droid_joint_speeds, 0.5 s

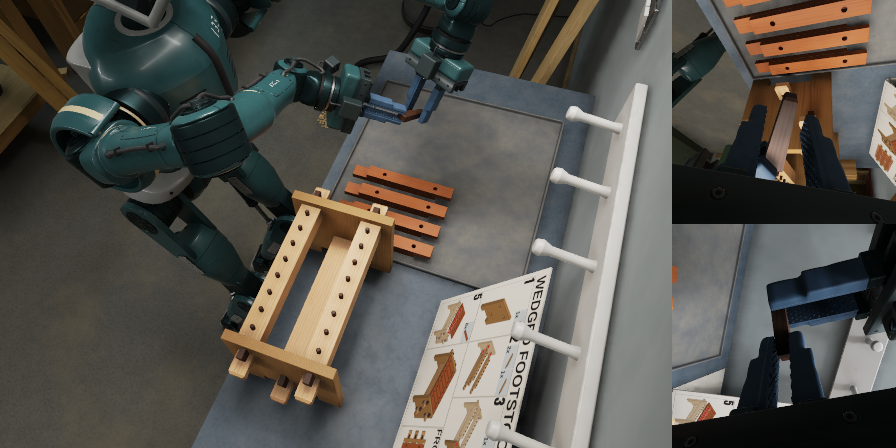R joints 122 7 -114 121 38 -73 8, 469 68 1105, 88 27 -38, 24 44 87, 11. L joints 86 30 -65 75 110 -101 114, 498 101 1089, -24 -44 -87, 89 -46 -1, 30. Torso joints 401. Base. Camera 663 -594 1863, -24 46 -86, 93 37 -7

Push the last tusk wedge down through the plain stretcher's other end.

[0.14, 0.11, 0.04, 0.15, 0.22, -0.06, -0.02, 1.00, 0.00, 0.10, 0.01, -0.03, -0.03, -0.10, -0.24, 0.73, 0.002, 0.000, 0.000, 0.000]
